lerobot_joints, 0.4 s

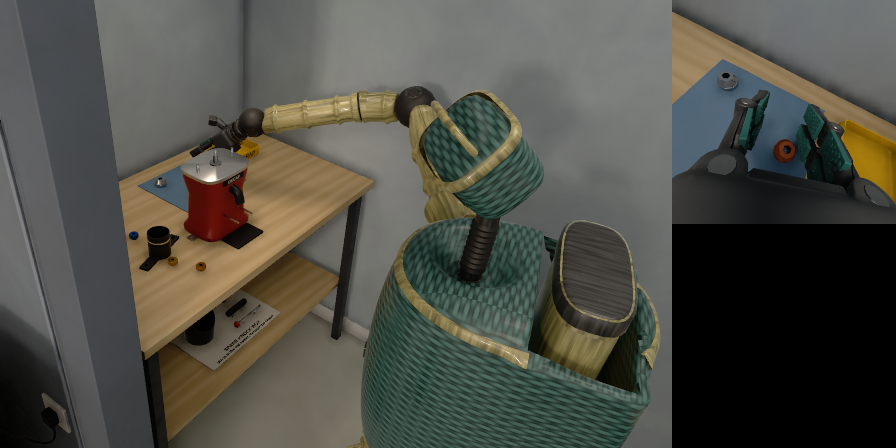R joints 122 61 42 84 83 26 32, 945 -590 91, 76 0 -65, 0 -100 0, 48. Torso joints 469. Base. Camera 58 809 991, 24 -79 -57, -93 -35 10
{"j1.pos": 121.6, "j2.pos": 61.5, "j3.pos": 42.0, "j4.pos": 84.3, "j5.pos": 82.7, "j6.pos": 26.3, "j7.pos": 31.5, "grip.pos": 43, "t1.pos": 469.4, "forward.pos": 0.0, "left.pos": 0.0, "turn_left.pos": 0.0}

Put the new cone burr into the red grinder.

{"j1.pos": 110.2, "j2.pos": 57.9, "j3.pos": 56.7, "j4.pos": 74.9, "j5.pos": 115.3, "j6.pos": 31.5, "j7.pos": -14.1, "grip.pos": 50, "t1.pos": 469.3, "forward.pos": 0.0, "left.pos": 0.0, "turn_left.pos": 0.0}
